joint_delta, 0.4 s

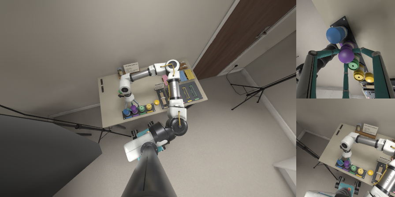R joints 100 30 -105 109 -69 79 -40, 336 -7 112, -30 4 -95, 39 -91 -16, 46, tips 0 -27 198, 26 17 199, -26 17 199. Torso joints 377. Camera 49 -30 1016, 33 -15 -93, -42 -91 0

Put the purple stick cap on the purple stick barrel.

R518491496543461482557485t500535488i453469476m546472478
